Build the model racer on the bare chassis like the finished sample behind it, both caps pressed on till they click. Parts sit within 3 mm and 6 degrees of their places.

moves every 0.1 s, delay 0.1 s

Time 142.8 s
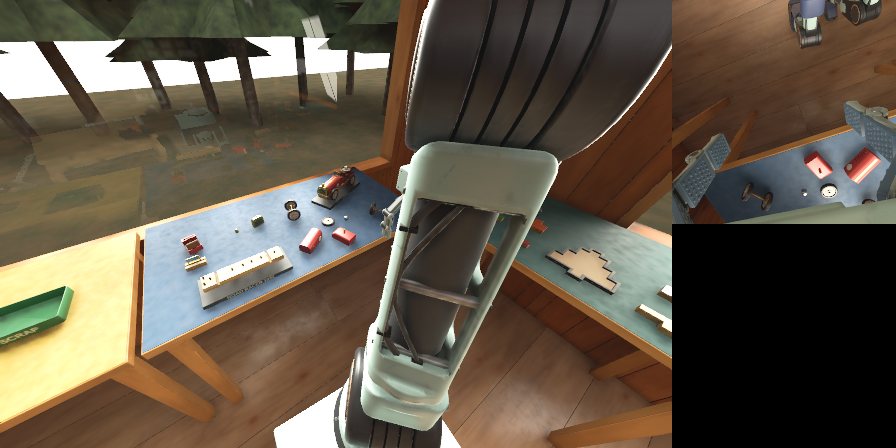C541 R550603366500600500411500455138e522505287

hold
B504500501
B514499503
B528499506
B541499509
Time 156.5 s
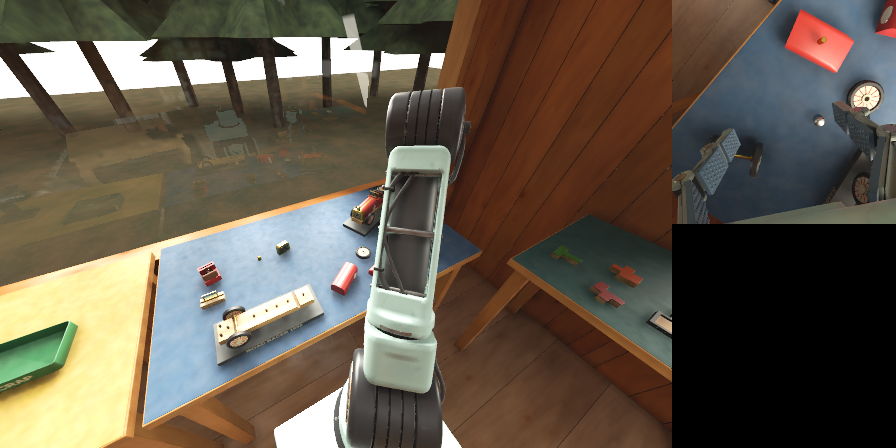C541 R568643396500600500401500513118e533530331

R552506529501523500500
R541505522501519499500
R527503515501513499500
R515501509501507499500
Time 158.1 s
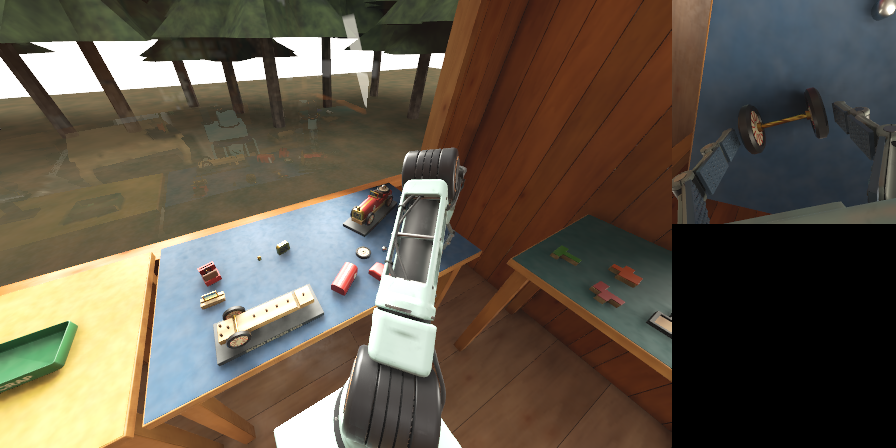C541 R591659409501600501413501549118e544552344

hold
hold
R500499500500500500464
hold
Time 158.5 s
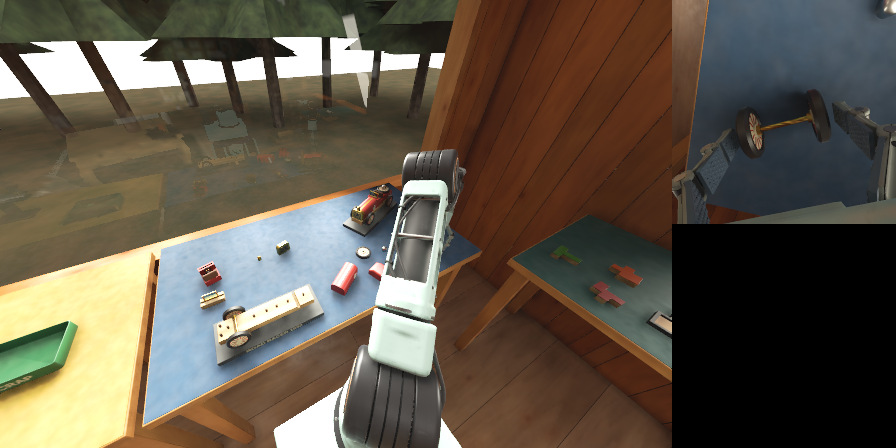C541 R591660409501600501413500549117e544552344

hold
hold
hold
hold
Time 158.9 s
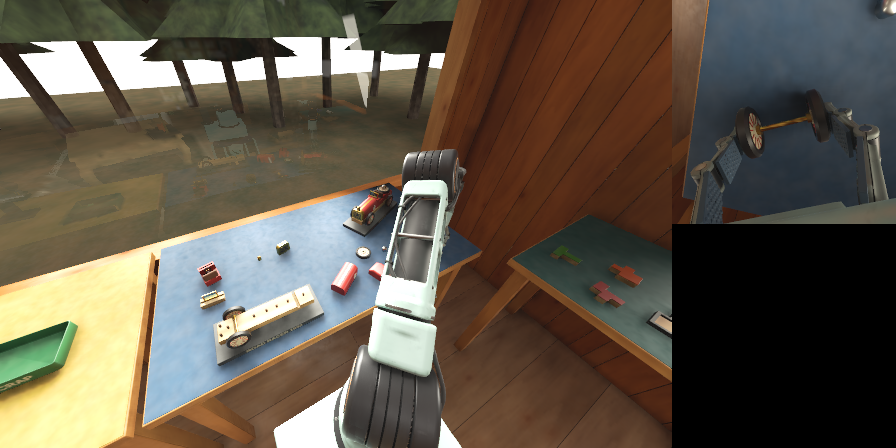C541 R591660409501600501413500549093e544552344

R500499500
R499490499
R495480497500501500500
R482473490500503500500
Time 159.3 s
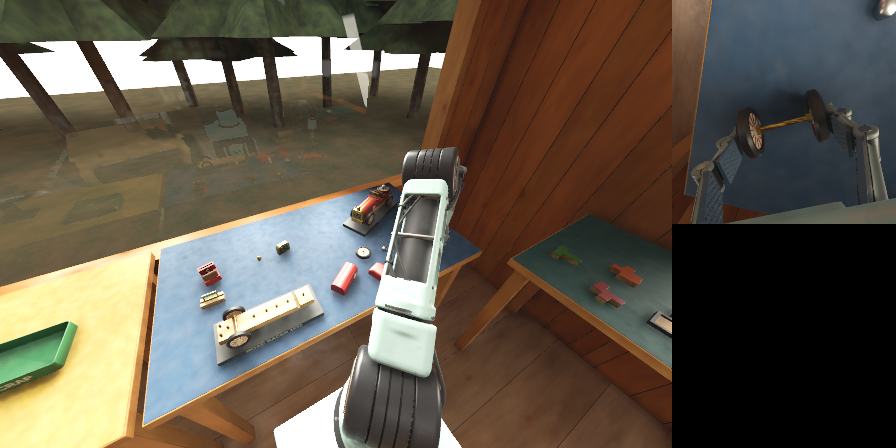C541 R590657408501600501413500549093e543551343

R469474483500504500500
R459476479499505500500
R455480476499506500500
R453484474499507500500
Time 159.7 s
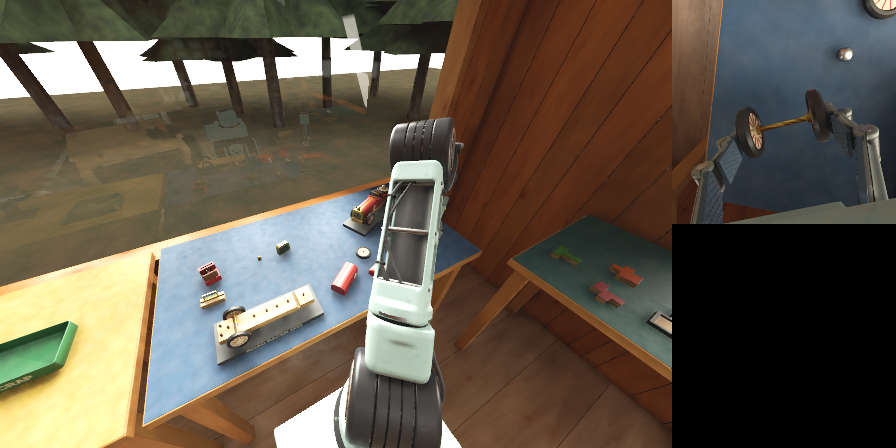C541 R576646401501600501416500555093e534537337

R452486473499507500500
R452488474499506501500
R452489474499506501500
R452490474499507501500
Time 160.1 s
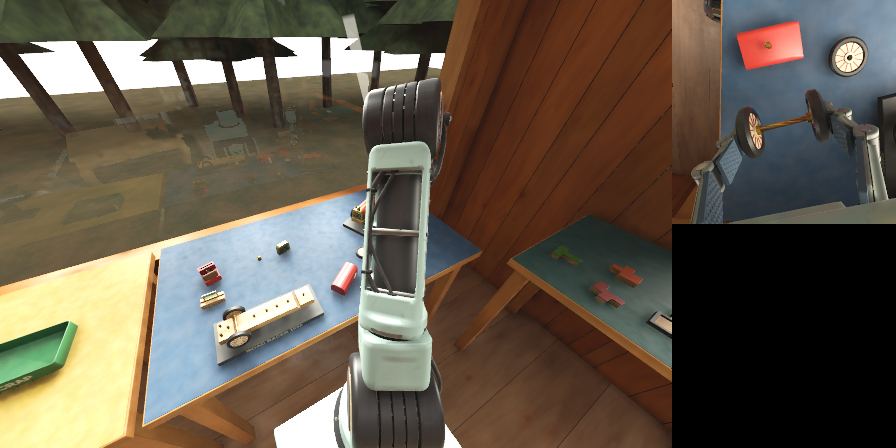C541 R553640388501600501423500564093e519521322

R452491473499507500500
R451492473499507500500
R451493473499506500500
R452494474499506501500
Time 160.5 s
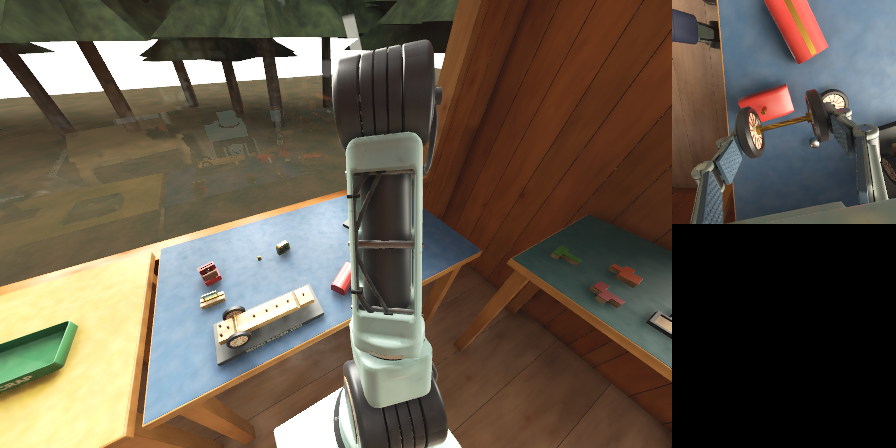C541 R531636376502600501430501571093e510513309

R452494474499507501500
R451495474499507501500
R450496473499507500500
R451497473500507500500
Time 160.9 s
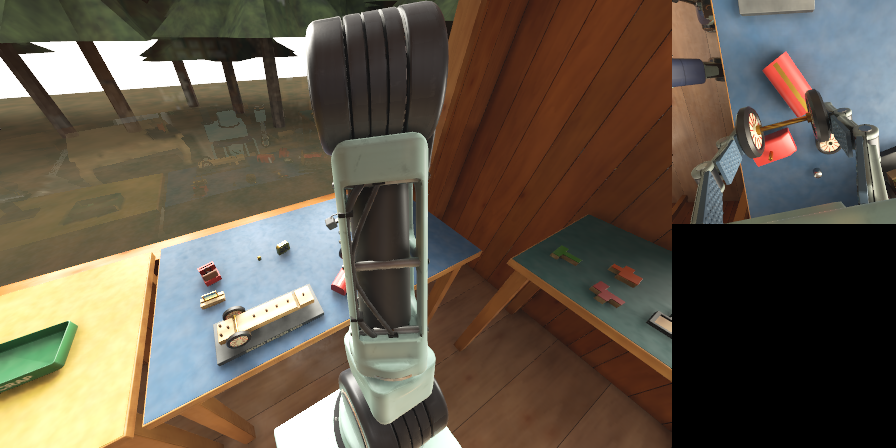C541 R513635366501600501437500578093e507509300

R451497473500507501500
R451499473500507501500
R451501474499506501500
R451503473499506501500
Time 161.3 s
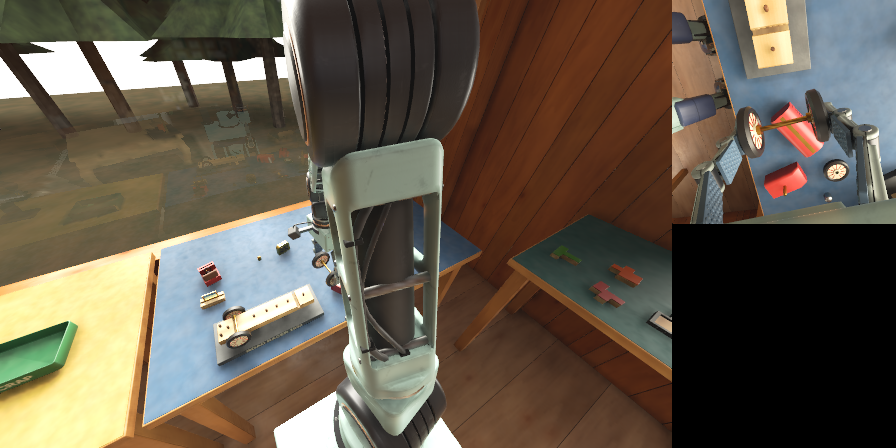C541 R488634353501600501446500584093e504506288

R453505474500507501500
R460509478500506500500
R469512484499504500500
R482511491499502501500
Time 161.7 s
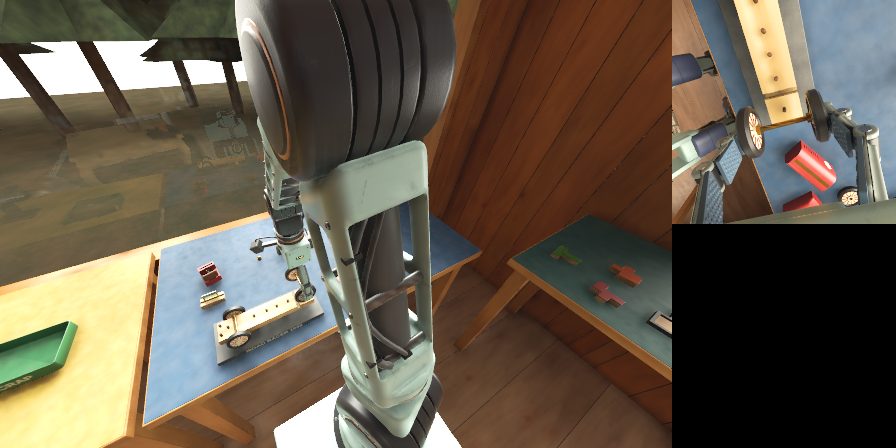C541 R471638344502600500453501588093e499507287

R493508496
R499504499500501501500
hold
hold
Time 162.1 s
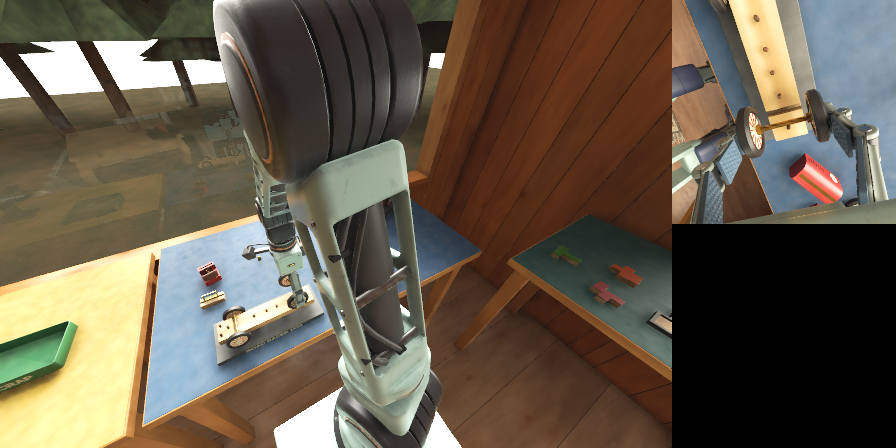C541 R469640342501600500455500589093e497507288

hold
R500509500
R501518500501499500500
R500522500
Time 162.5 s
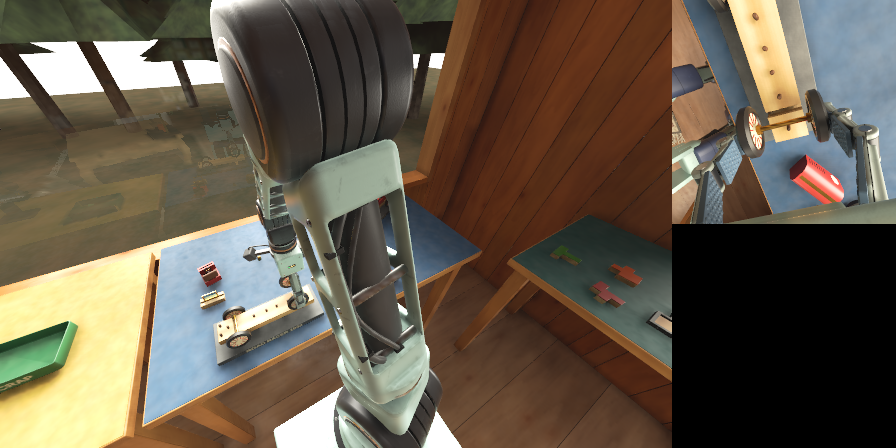C541 R469644342501600500454500589093e495508290

R500520500
R500518500
R500514500
R500511499
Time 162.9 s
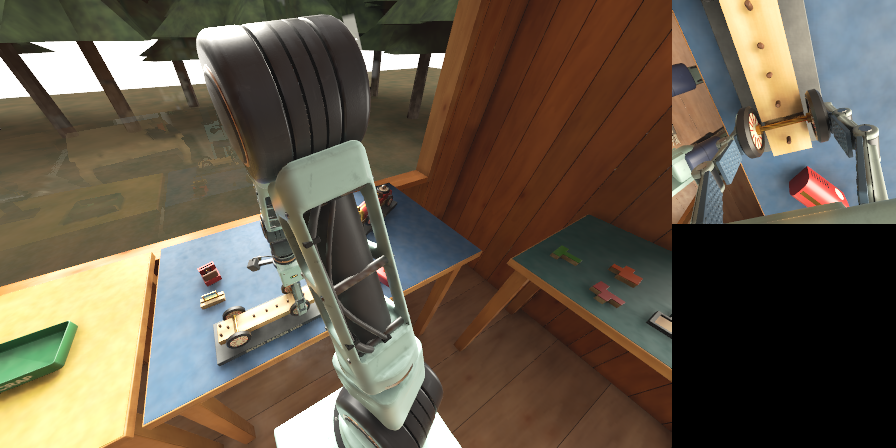C541 R469651342501600501454500589093e491511294

R500508500
R500506500
R500505500
hold
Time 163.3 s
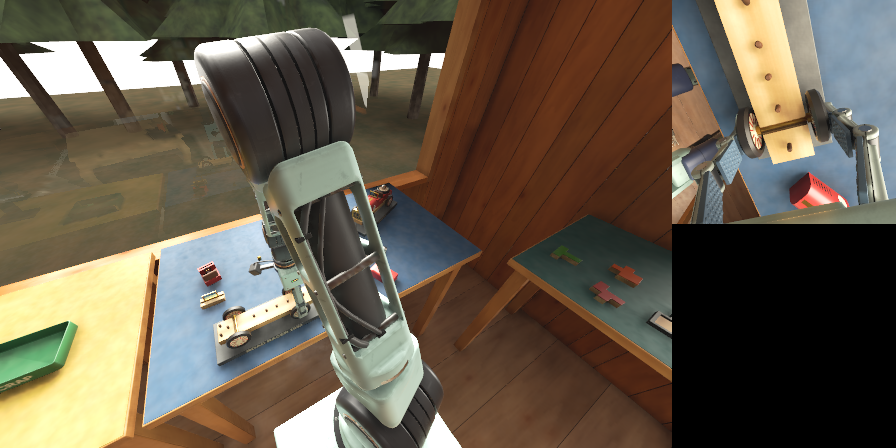C541 R469655342501600501454500589093e489512296

hold
R500501500500500500519
hold
hold
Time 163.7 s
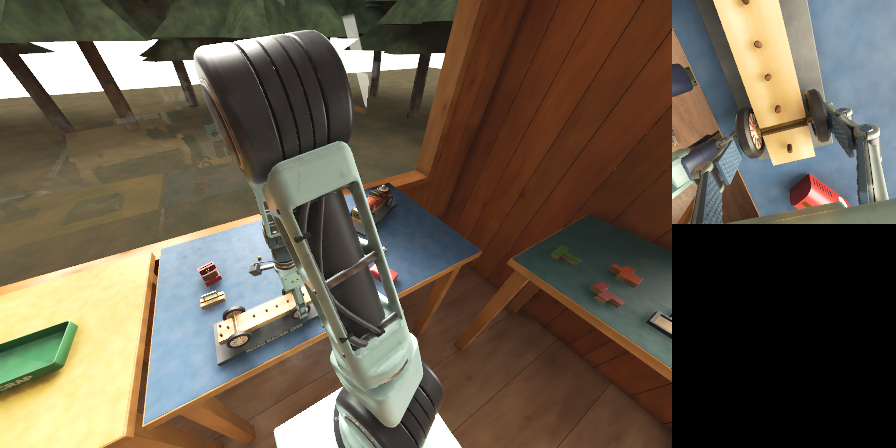C541 R469655342501600501454500589103e488512297

hold
R500497500
R500485500
R500472501
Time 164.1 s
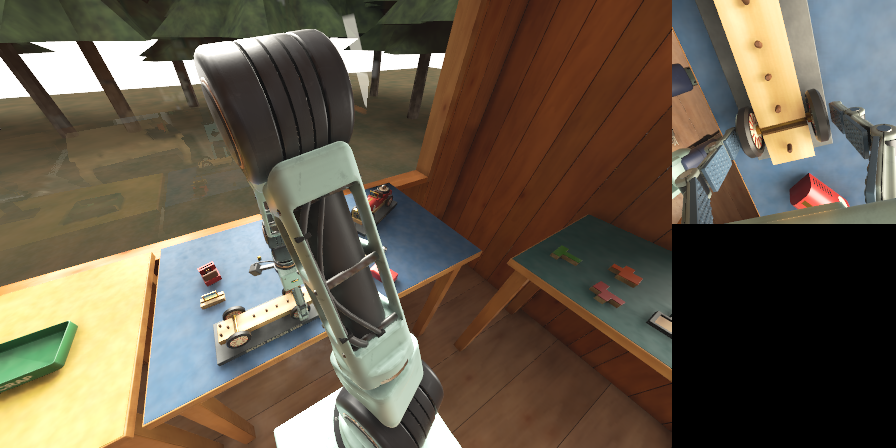C541 R469653342501600501454500589112e490511295

R499466504
R496468510500499500460
R491477524500497500460
R486486538499495500460
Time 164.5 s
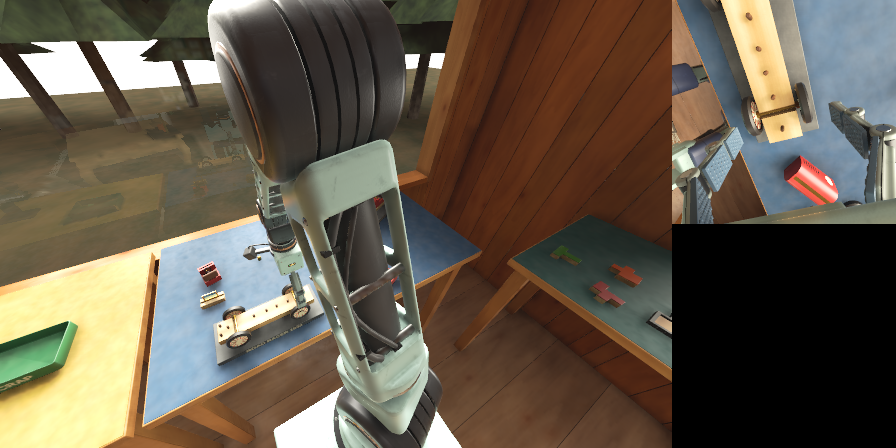C541 R467639348500600502452499588103e495508290

R483495546499494500460
R482500549500494500460
R483504550501494500461e476521531
R482506550501494500500
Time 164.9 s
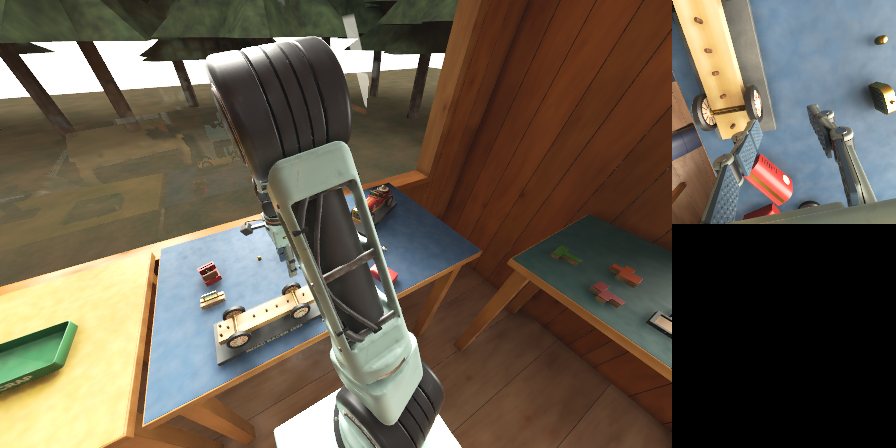C541 R461638366501600500445500584055e489513299

R482508550501493500500
R483510549501493501500
R483512549501494501500
R483512547501494500500
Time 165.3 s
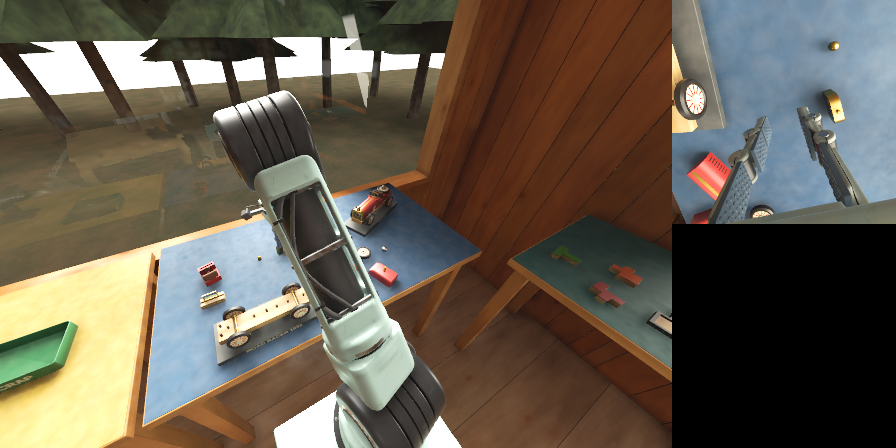C541 R453642387501600500437500578038e480525314

R485510539501495500500
R489508530501497501500
R494505519501498501500
R496502510
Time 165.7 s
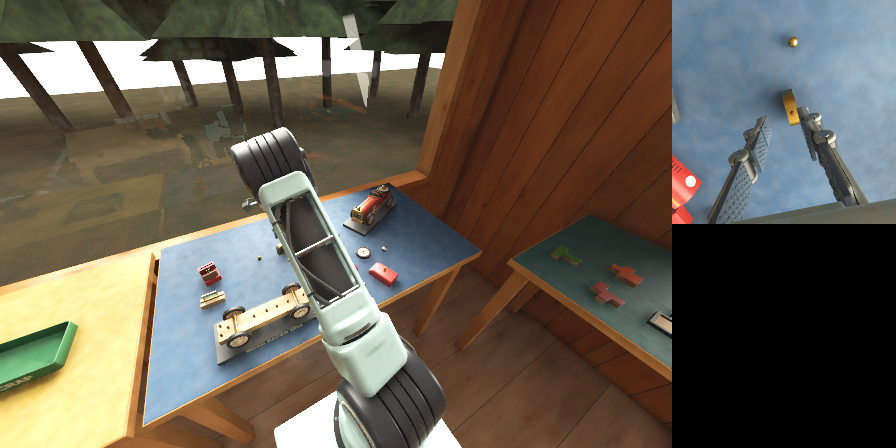C541 R447646403501600500432501573038e475541328

R498500504
hold
hold
hold
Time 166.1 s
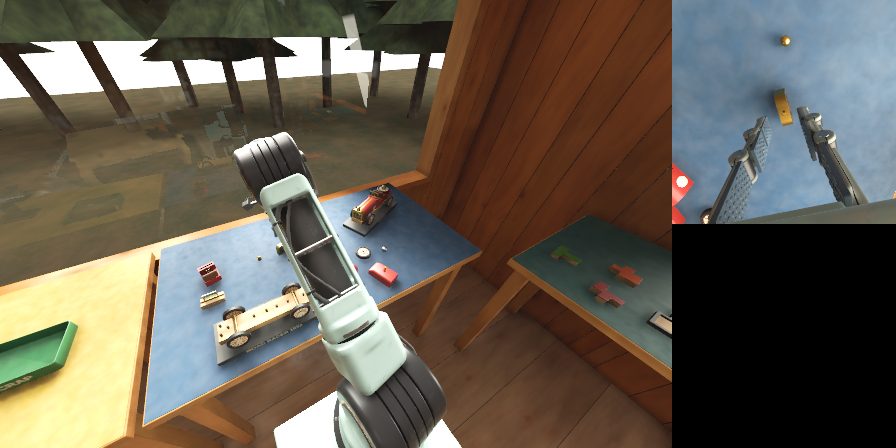C541 R447646404501600501432500573038e475541329

R500514500
R500527500500499501500
R500529500
R500521500
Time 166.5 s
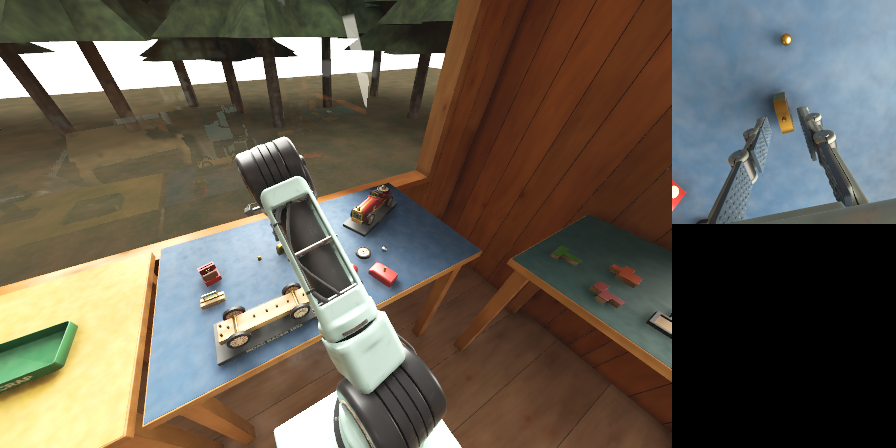C541 R447655404500600501431500572038e475545331

R500515499
R500510500
R500504500
hold
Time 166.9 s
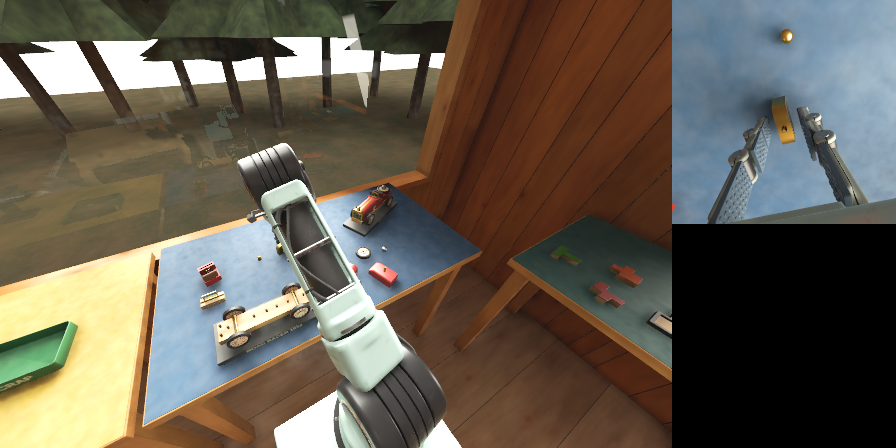C541 R447660404500600501431500572038e474547332

R500500500500500500469
R500500500
hold
hold
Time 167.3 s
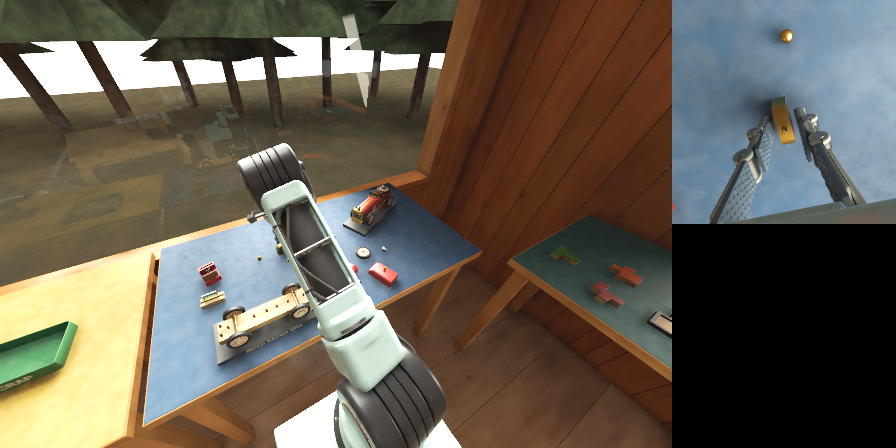C541 R447660404500600501431500573024e474547332

hold
hold
R500498500
R499489498501499500500
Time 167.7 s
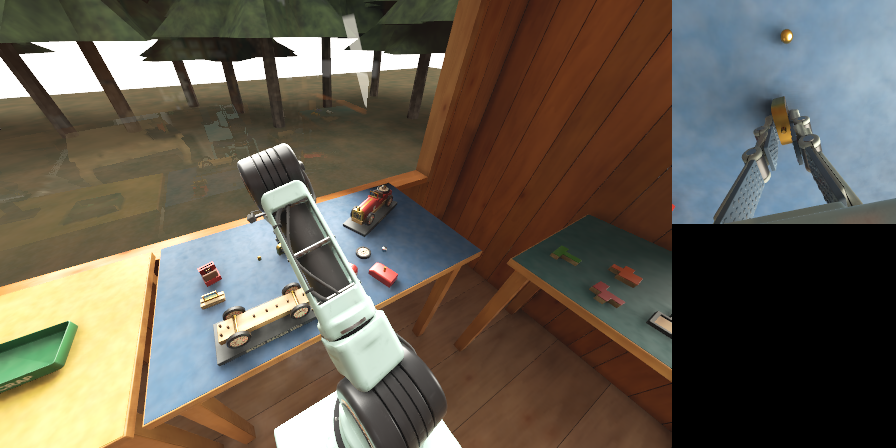C541 R447660404500600501431500572015e474547332

R498480493501497500500
R494475479500491500500
R490475466499486499500
R488477459500483499500
